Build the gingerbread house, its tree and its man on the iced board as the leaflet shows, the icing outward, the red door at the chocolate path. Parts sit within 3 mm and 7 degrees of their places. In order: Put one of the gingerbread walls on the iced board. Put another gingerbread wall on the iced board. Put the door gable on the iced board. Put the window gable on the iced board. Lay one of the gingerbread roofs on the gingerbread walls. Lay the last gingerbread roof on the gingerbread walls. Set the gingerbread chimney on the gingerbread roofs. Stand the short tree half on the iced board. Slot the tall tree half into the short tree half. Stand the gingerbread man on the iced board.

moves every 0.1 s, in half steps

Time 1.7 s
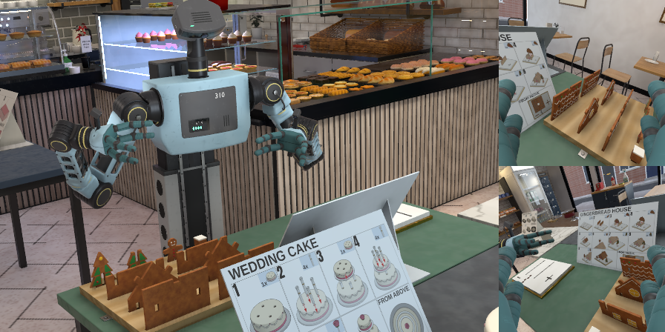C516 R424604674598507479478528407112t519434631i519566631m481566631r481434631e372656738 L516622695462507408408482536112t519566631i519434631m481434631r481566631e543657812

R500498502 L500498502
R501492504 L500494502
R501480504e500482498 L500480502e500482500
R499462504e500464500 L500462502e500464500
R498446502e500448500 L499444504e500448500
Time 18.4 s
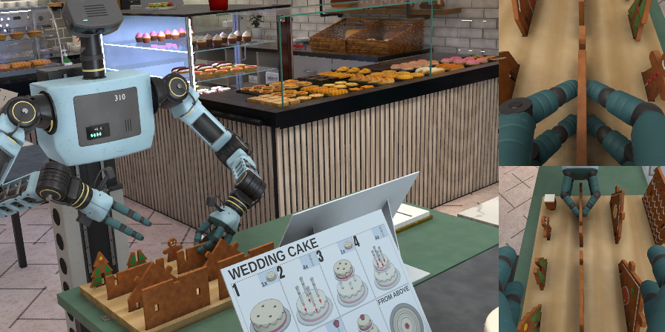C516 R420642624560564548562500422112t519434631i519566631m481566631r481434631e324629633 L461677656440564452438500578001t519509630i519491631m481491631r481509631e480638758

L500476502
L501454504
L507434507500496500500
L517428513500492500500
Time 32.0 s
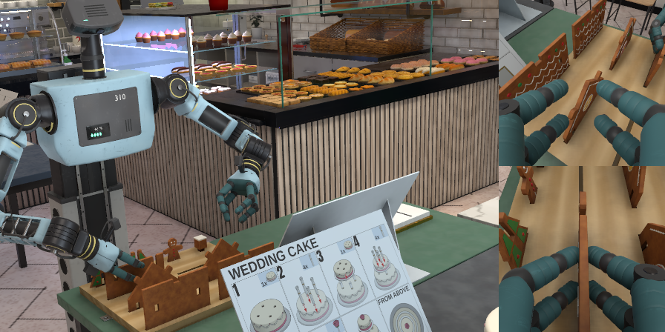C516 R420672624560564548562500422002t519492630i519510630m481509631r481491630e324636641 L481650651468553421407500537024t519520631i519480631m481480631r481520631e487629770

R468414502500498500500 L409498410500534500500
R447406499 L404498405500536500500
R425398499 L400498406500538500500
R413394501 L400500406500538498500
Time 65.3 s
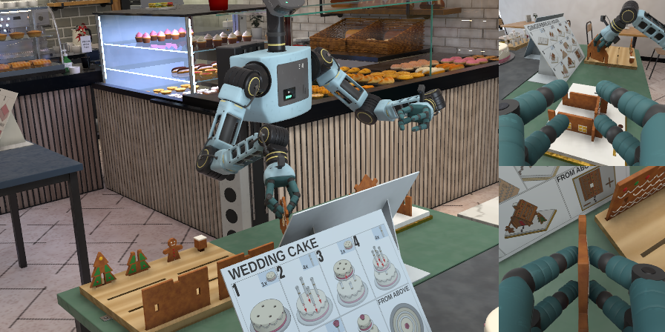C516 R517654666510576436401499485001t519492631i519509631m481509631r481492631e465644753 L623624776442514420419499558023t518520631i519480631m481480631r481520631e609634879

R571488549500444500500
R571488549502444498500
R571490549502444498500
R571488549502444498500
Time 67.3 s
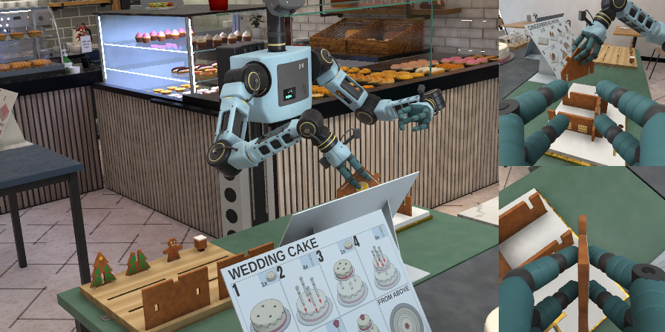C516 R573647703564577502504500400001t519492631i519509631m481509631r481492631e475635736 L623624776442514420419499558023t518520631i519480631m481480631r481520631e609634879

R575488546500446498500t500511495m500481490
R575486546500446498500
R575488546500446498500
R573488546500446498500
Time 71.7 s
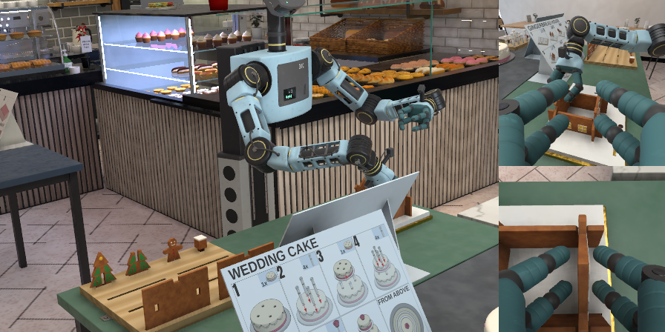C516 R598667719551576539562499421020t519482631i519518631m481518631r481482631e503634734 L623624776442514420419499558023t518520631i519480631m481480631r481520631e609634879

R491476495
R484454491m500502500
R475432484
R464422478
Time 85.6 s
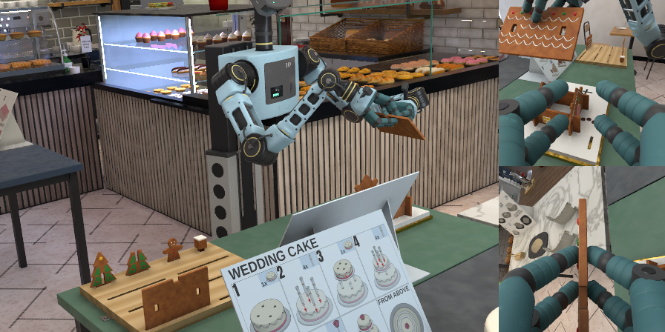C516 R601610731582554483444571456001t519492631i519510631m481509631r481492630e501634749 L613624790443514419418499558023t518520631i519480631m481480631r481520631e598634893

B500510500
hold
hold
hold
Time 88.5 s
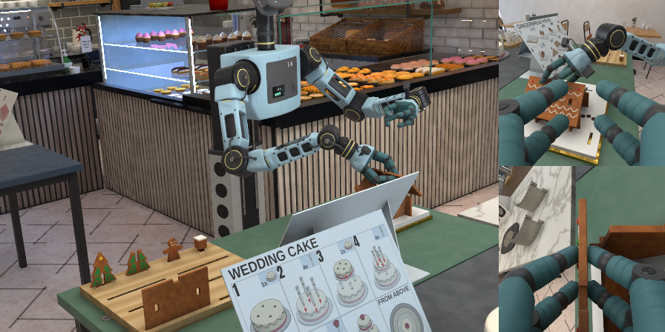C516 R599655732582554482444570455001t519492631i519510631m481509631r481492630e484646763 L614624791443514419418499558023t518520631i519480631m481480631r481520631e599633895

R489508498
R489508496
R491508495
R491508495
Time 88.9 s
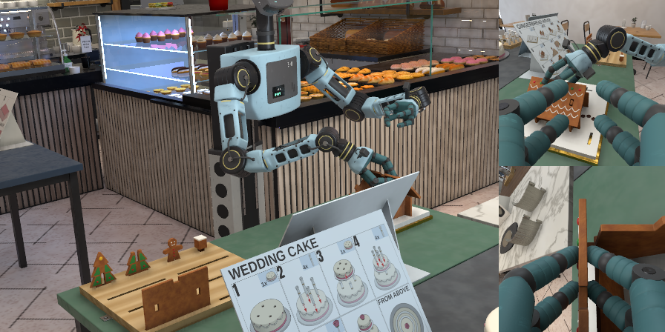C516 R598656731582554482444570455001t519492631i519510631m481509631r481492630e482647763 L614624791443514419418499558023t518520631i519480631m481480631r481520631e599633895

R491508495
R491508495
R491508495
R493508497
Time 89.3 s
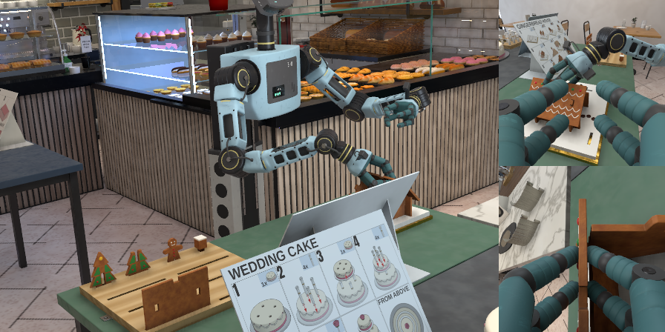C516 R597658730582554482444570455001t519492631i519510631m481509631r481492630e481647763 L614624791443514419418499558023t518520631i519480631m481480631r481520631e599633895

R493506497
hold
hold
hold
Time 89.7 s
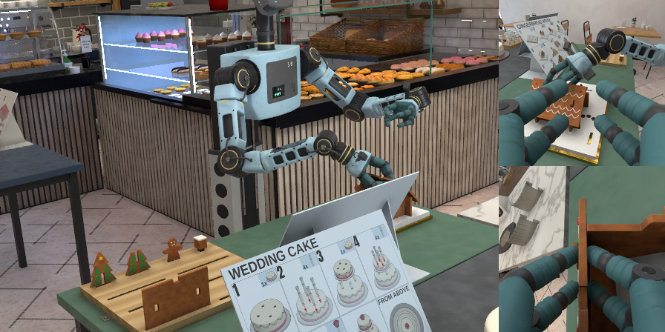C516 R597658730582554482444570455001t519492631i519510631m481509631r481492630e481647763 L614624791443514419418499558023t518520631i519480631m481480631r481520631e599633895

R498500500t500508497i500486494m500487494r500511495 L510508486500492500500
Rt500501500i500499500m500499500r500501500 L525520469500482500500
Rt500498500i500502500m500502500r500498500 L542532448500470500500
Rt500496500i500504500m500504500r500496500 L552540436498462500500
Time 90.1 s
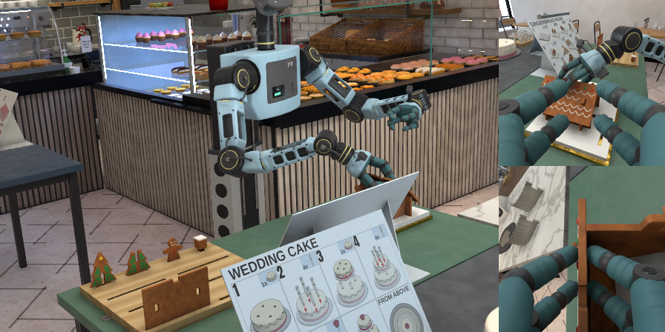C516 R597658730582554482444570455005t519490632i519511632m481511631r481490631e481647763 L618627786450514414413499550023t518520631i519480631m481480631r481520631e599634893

Rt500491499i500508499m500508499r500492499 L552540438498462498500
Rt500491499m500508500r500491500 L546536447500466498500
Rt500494500i500504500m500504500r500495500 L529524467500476498500
R494494501t500496500i500504500m500504500r500496500 L515512481
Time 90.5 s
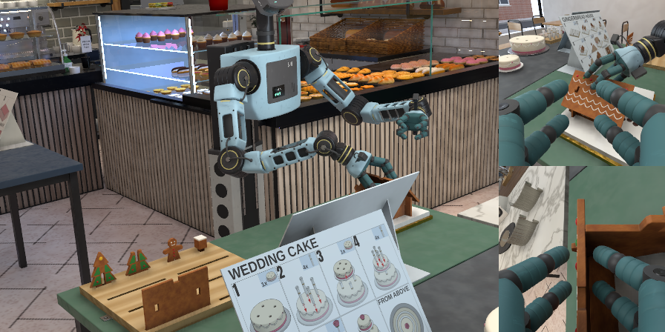C516 R597659730582554482444570456020t519481631i519518631m481518631r481482631e481647763 L626633778465514407406499535023t518520631i519480631m481480631r481520631e597636889

R478480500m500502500r500498500
R459462495498498500500i500502500
R444448491494492503500
R438442493490486504500
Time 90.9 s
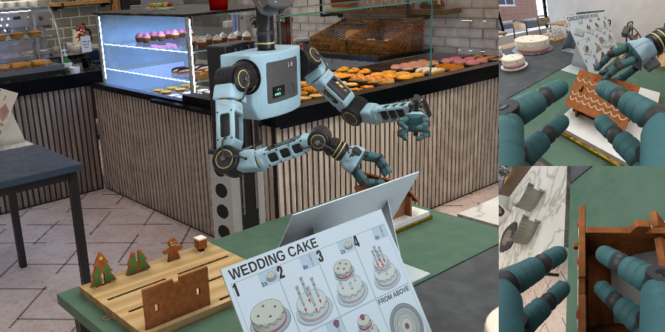C516 R591653729582555483444569454024t519480631i519520631m481520631r481481631e477646762 L626633778467514407406500534023t518520631i519480631m481480631r481520631e596636888

R442448496485474507500
R454456502479466510500e454458447 L498498502
R466468506473460511500
R473474507471456509500
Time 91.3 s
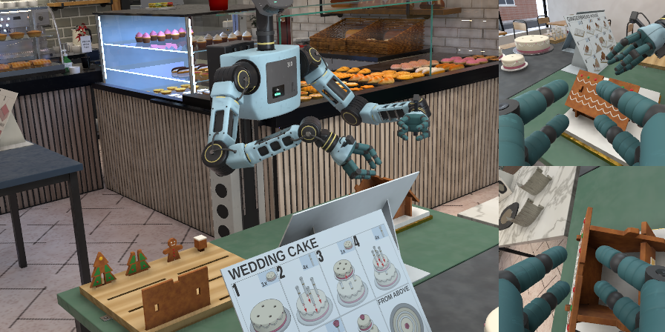C516 R584647729582557490450560438024t519480631i519520631m481520631r481480631e470640755 L626633778467514407406500534023t518520631i519480631m481480631r481520631e596636888

R477478508471456507500
R479480508470456505500
R481482509470456505500
R481482509470456503500
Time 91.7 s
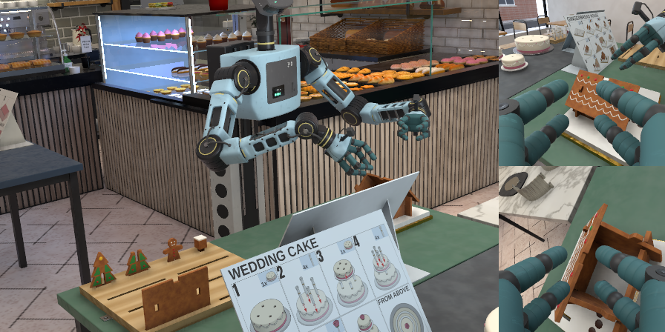C516 R581644730581559500466547419024t519480631i519520631m481520631r481480631e465634749 L626633778467514407406500534023t518520631i519480631m481480631r481520631e596636888

R483482509470456501500
R481482509469456497500
R481482509469456495500
R481484509468456493500
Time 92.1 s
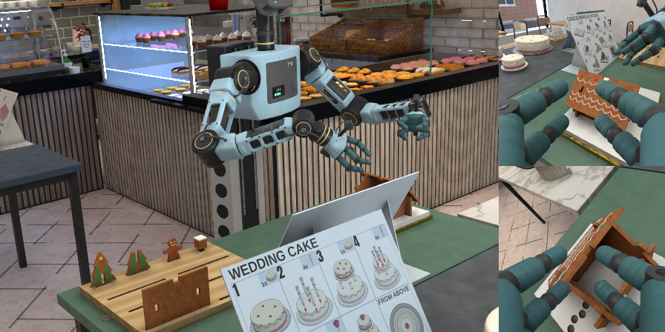C516 R578642731580559509486533407024t519480631i519520631m481520631r481480631e463630746 L626633778467514407406500534023t518520631i519480631m481480631r481520631e596636888

R481484509470456493500
R483484509470456491500
R483484509472456489500
R483484509471456487500
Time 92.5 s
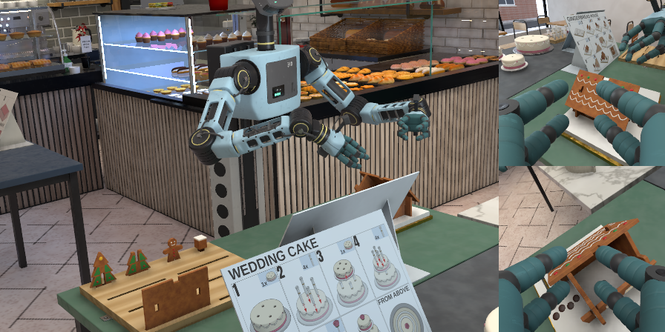C516 R576640733580557519510518402024t519480631i519520631m481520631r481480631e461627744 L626633778467514407406500534023t518520631i519480631m481480631r481520631e596636888

R481484509473456486500
R483484509475458486500
R485486507480464487500
R489488506484472489500
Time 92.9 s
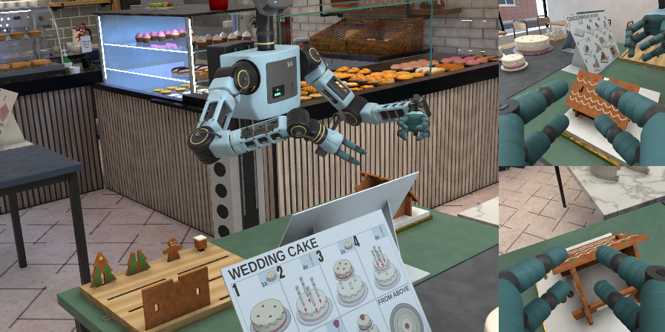C516 R573637734579554529532504405024t519480631i519520631m481520631r481480631e460626744 L626633778467514407406500534023t518520631i519480631m481480631r481520631e596636888

R493492505490482492500
hold
hold
hold
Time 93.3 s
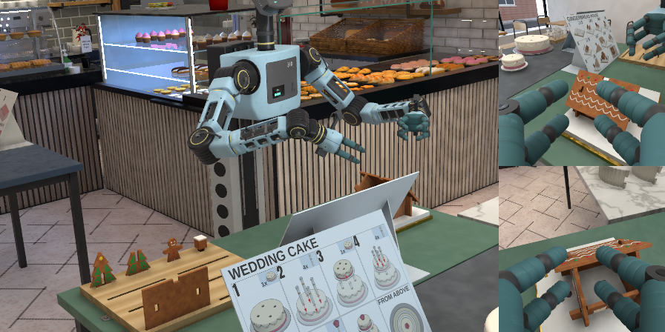C516 R573637734579553532537500407024t519480631i519520631m481520631r481480631e460627744 L626633778467514407406500534023t518520631i519480631m481480631r481520631e596636888

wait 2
B501497498
B502491496
B503484492
B505477489
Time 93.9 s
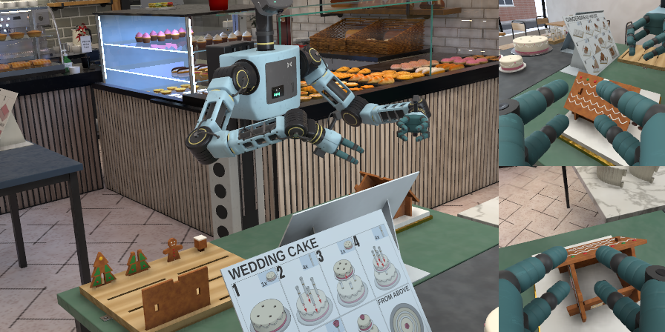C516 R571637731579553531536500407024t519480631i519520631m481520631r481480631e458627742 L624633774466513407406500535023t518520631i519480631m481480631r481520631e596636884

B506471485
B508464482
B508459479
B509453476
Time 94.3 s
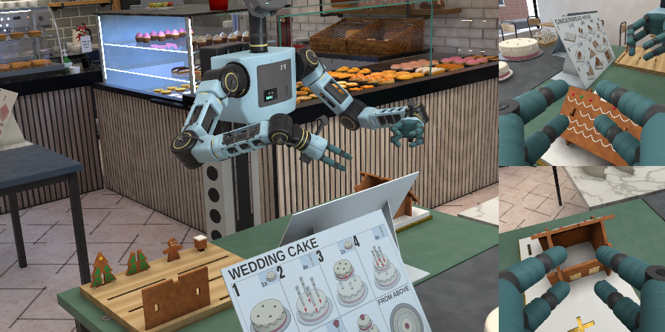C516 R558637715580553527532500405024t519480631i519520631m481520631r481480631e447627731 L614633755461514409408500539023t518520631i519480631m481480631r481520631e591636867

B510448473
B511444471
B512440469
B512436467
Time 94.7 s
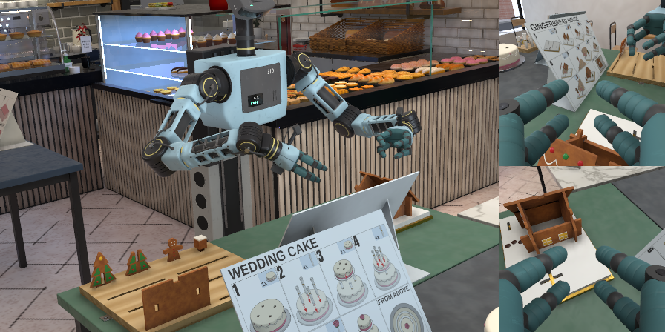C516 R537637689582553520524500403024t519480631i519520631m481520631r481480631e427627715 L596633725454514412411500546023t518520631i519480631m481480631r481520631e582636839

B513433466
B513431465
B513429464
B513428463
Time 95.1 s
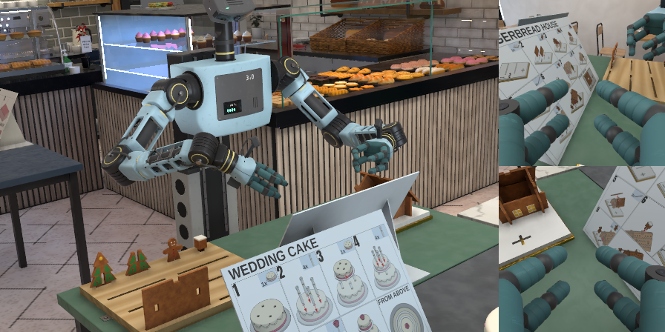C516 R508637661584553512514500401024t519480631i519520631m481520631r481480631e401627697 L570633690445514417417500555023t518520631i519480631m481480631r481520631e567636805

B514428463
B514428463
B514429464
B513430465
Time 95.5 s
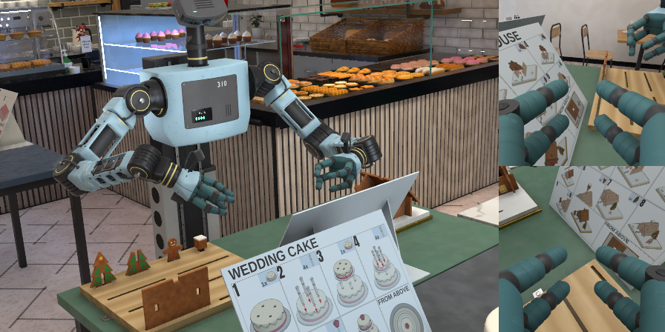C516 R474637634585553503503500400024t519480631i519520631m481520631r481480631e372627682 L539633656437514424423500564023t518520631i519480631m481480631r481520631e549636771

B513433466
B512436467
B512439468
B511443471
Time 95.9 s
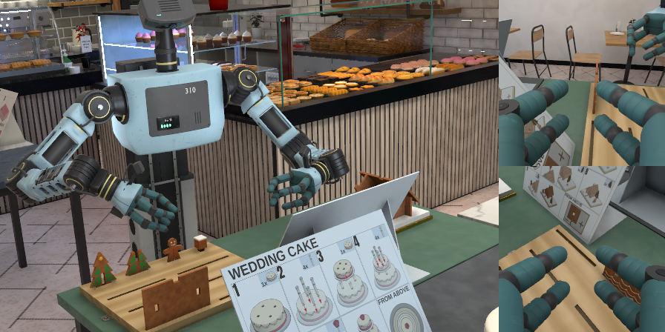C516 R441637613585553495494500400024t519480631i519520631m481520631r481480631e344627670 L508633629430514430429500571023t518520631i519480631m481480631r481520631e529636742

B510448473
B509453476
B508458478
B508464482
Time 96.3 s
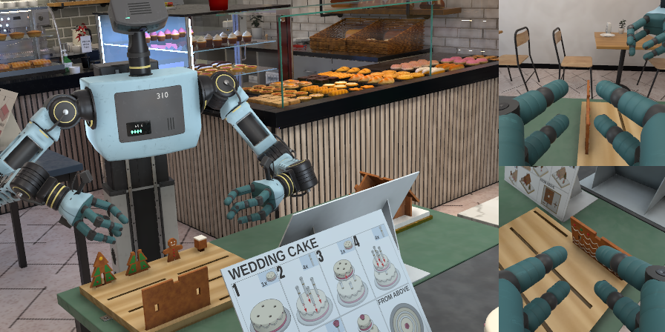C516 R415637599584553489487500401024t519480631i519520631m481520631r481480631e323627663 L483633611425514435434500576023t518520631i519480631m481480631r481520631e512636722

B506470485
B505476488
B503483491
B502490495
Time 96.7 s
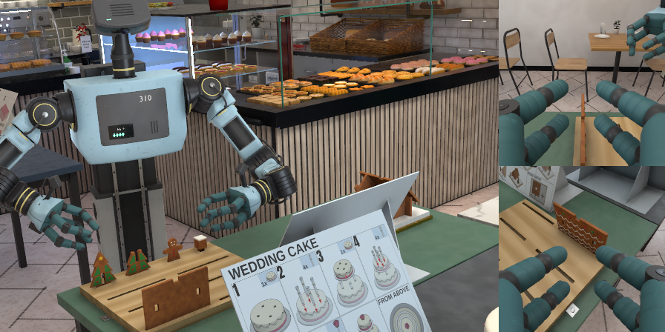C516 R401637593584553486483500401024t519480631i519520631m481520631r481480631e311627661 L470633602423514438437500578023t518520631i519480631m481480631r481520631e503636712

hold
hold
hold
hold
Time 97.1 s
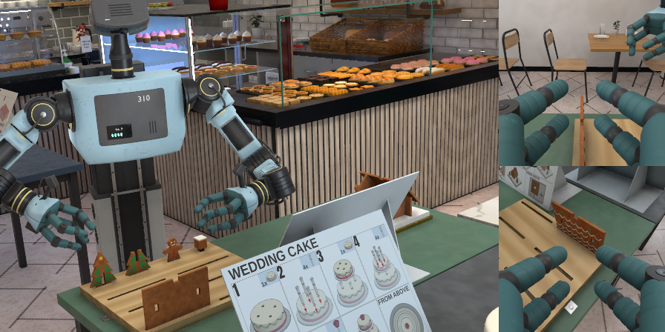C516 R401637593583553486483500401024t519480631i519520631m481520631r481480631e310627660 L469633602423514438438500578023t518520631i519480631m481480631r481520631e502636711

hold
hold
hold
hold
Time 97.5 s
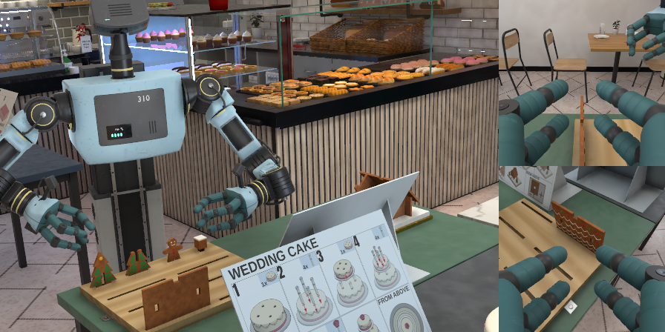C516 R400637593584553486483500401024t519480631i519520631m481520631r481480631e310627660 L469633602423514438438500578023t518520631i519480631m481480631r481520631e502636711

L506522509
L510548512
L513582514
L510604510
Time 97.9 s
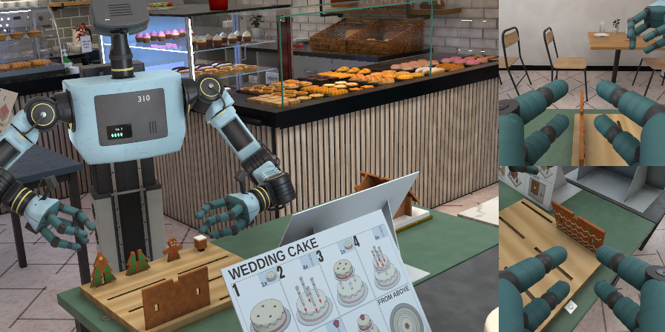C516 R401637593584553486483500401024t519480631i519520631m481520631r481480631e310627660 L470639603423514438438500578023t518520631i519480631m481480631r481520631e501638712

L508622509
L503630506
L494624501
L485612495500502500500t500499500i500501500m500501500
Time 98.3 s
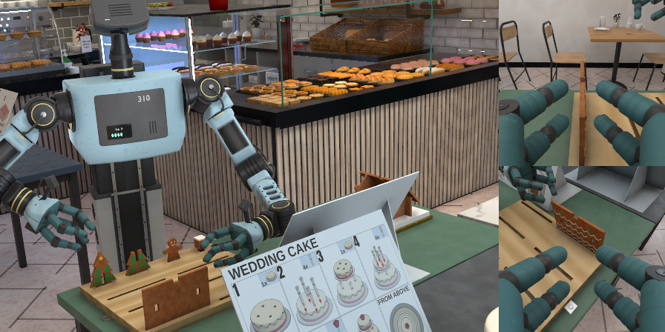C516 R401637593584553485483500401024t519480631i519520631m481520631r481480631e310627660 L471658603423513438438500578023t518520631i519480631m481480631r481520631e495641711

L478590488t500496499i500507498m500507498r500493498
L473570482t500497500i500503500m500503500r500497500
L477542486t500495499i500509498m500508498r500492498
L486522492t500501501i500499501m500499501r500501501
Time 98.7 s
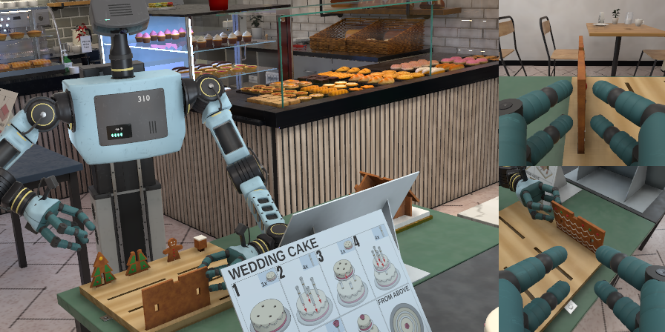C516 R401637593584553485483500402024t519480631i519520631m481520631r481480631e310627660 L467670601422513439438500579015t518516631i519485631m481484630r481516630e490640705

Lt500501501
Lt500496501i500503501m500502501r500498501
hold
Lt500494500m500505500r500495500
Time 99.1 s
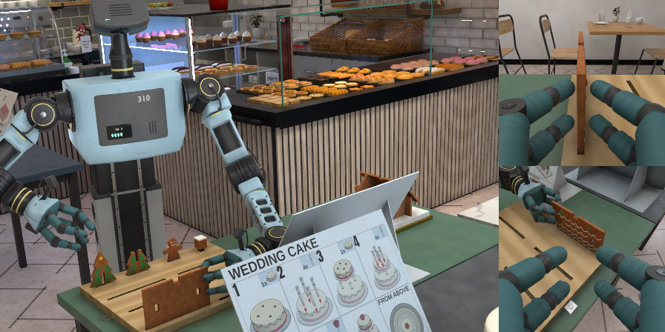C516 R401637593584553486483500401024t519480631i519520631m481520631r481480631e310627660 L467671600422513439438500579010t518514632i519487631m481486631r481514631e489639704

Lt500494500i500506500m500505500r500495500
Lt500494500i500506500m500505500r500495500
Lt500499499i500501499m500505500r500495500
Lt500496498i500506497m500504498r500496498
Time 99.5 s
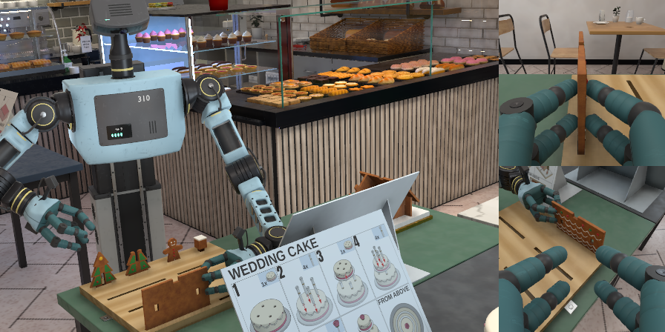C516 R401637593584553486483500401024t519480631i519520631m481520631r481480631e310627660 L467671600422513439438500579004t518510632i519489632m481490632r481510632e489639704

Lt500489494i500516492m500513493r500487493
Lt500483492i500524487m500522488r500478488
Lt500482491i500527485m500524486r500476486
Li500526485
Lr500477487
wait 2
L500476502
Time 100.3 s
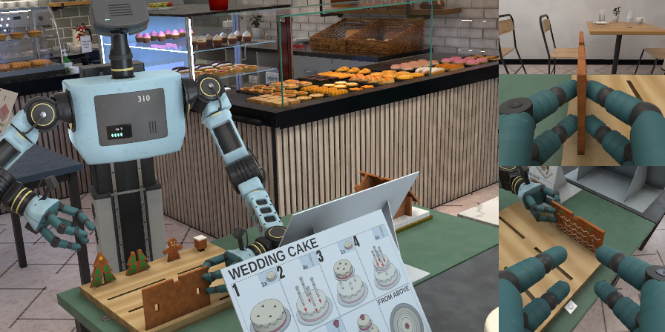C516 R401637593584553486483500401024t519480631i519520631m481520631r481480631e310627660 L467671600422513439438500579001t518508631i519491631m481491630r481508630e489639704

L501454504
L505430505500498500500
L510418508500496500500e532504535
L525402518504490501500
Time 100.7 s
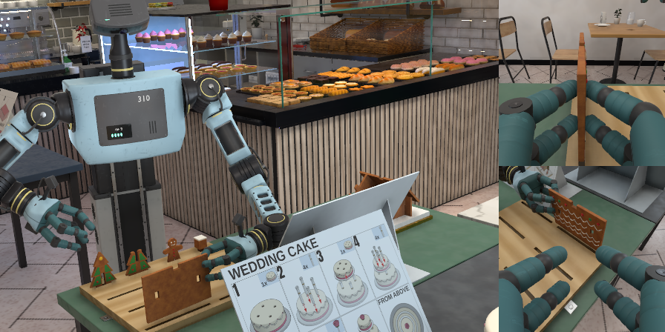C516 R401637593584553486483500401024t519480631i519520631m481520631r481480631e310627660 L468662600423514438437500578001t518508631i519491631m481491630r481508630e492640708

L541390527507486505500
L555378535509480507500
L561372538510478508500
L564368540510478508500
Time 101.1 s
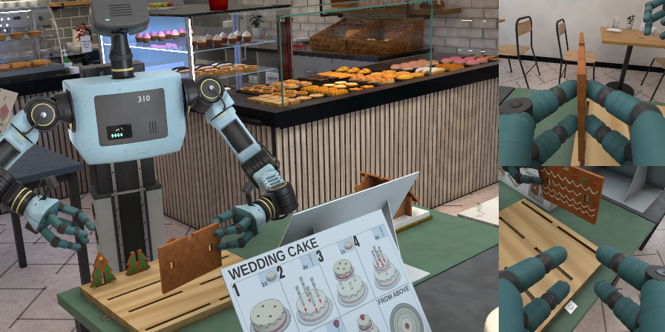C516 R401637593584553486483500401024t519480631i519520631m481520631r481480631e310627660 L476644605430516431429494571001t518508631i519491631m481491630r481508630e501640718

L566368541510478508500
L566368541510476510500
L566368541510476510500
L568368541510476512500e560448544
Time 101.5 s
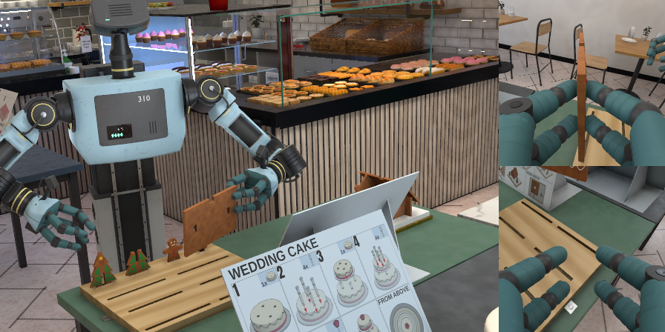C516 R401637593584553486483500401024t519480631i519520631m481520631r481480631e310627660 L486624611438518423421487560001t518508631i519491631m481491630r481508630e511635726

L572372542510474512500
L581382547511472514500
L590394553511468516500
L602414561511464518500
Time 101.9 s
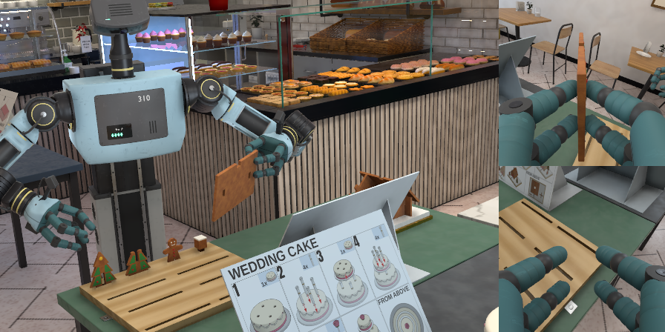C516 R401637593584553486483500401024t519480631i519520631m481520631r481480631e310627660 L499606618449519416414477546001t518508631i519491631m481491630r481508630e520626734

L611432566510460521500
L616456569510458523500
L619474569508456525500
L622488570506456525500
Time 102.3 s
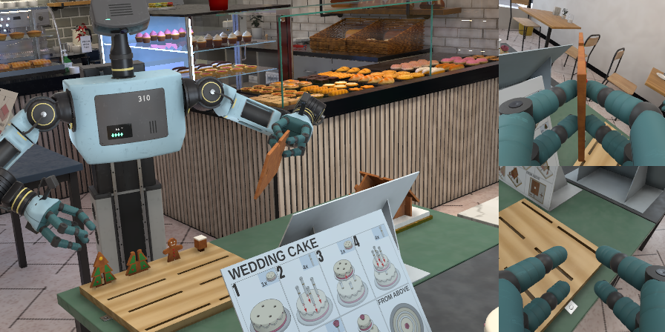C516 R401637593584553486483500401024t519480631i519520631m481520631r481480631e310627660 L518599628467519408410464525001t518508631i519491631m481491630r481508630e524618747

L622496570506454525500
L624498570504454526500
L624500570502454526500
L626502570499454527500
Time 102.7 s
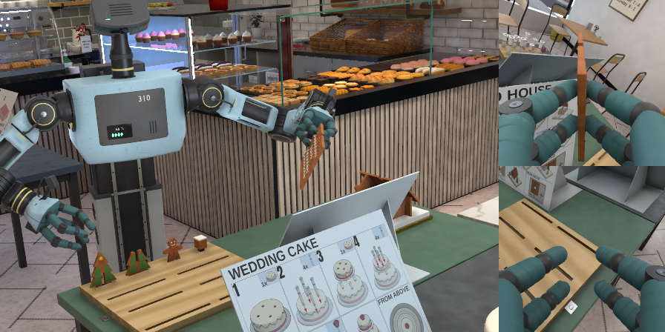C516 R401637593584553486483500401024t519480631i519520631m481520631r481480631e310627660 L537598638487517402413452503001t518508631i519491631m481491630r481508630e522618758

L626502572497454527500
L626502572494454525500
L626502572494452525500e477516530
L626504572492452524500e480514526
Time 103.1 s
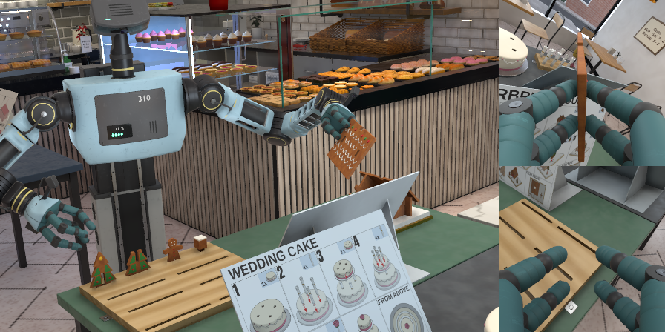C516 R401637593584553486483500401024t519480631i519520631m481520631r481480631e310627660 L556598649508514401421440485001t518508631i519491631m481491630r481508630e517621764

L621504568490454524500e483512521
L606504561489460520500e486512513
L586504550491468516500e489508508
L557504535493478509500
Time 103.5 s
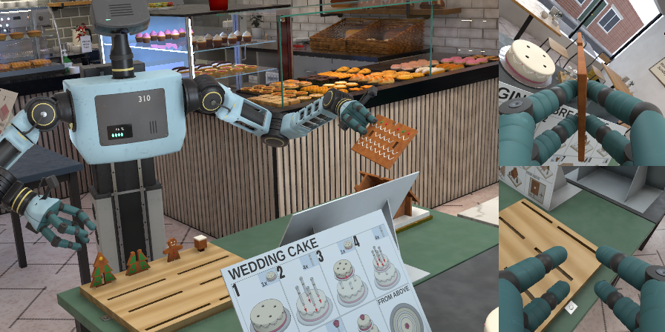C516 R401637593583553486483500401024t519480631i519520631m481520631r481480631e310627660 L572598658526511404432431474001t518508631i519491631m481491630r481508630e515622766

hold
L512502510
Lt500484493i500526485
L500498502498498500500
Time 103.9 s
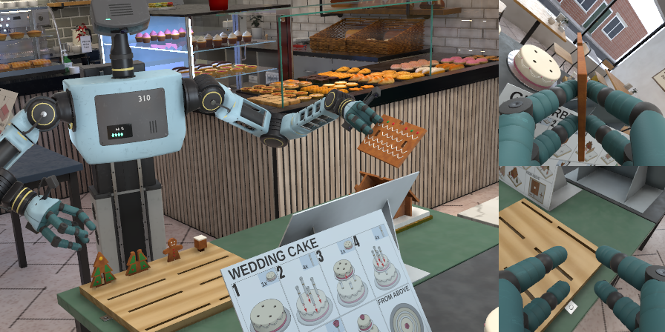C516 R401637593583553486483500401024t519480631i519520631m481520631r481480631e310627660 L575599659529511405434430472001t518508631i519491631m481491630r481508630e515623766

hold
L498498502
B499500501
B491500510
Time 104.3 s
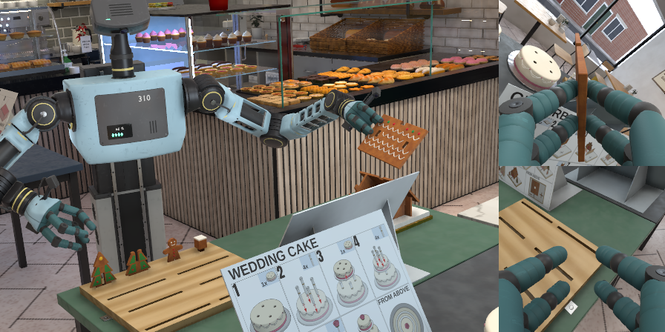C516 R401637593583553486483500401024t519480631i519520631m481520631r481480631e310627660 L575599660530510405435430472001t518508631i519491631m481491630r481508630e514623767

B477498527
B461496546
B449495559
B444494565
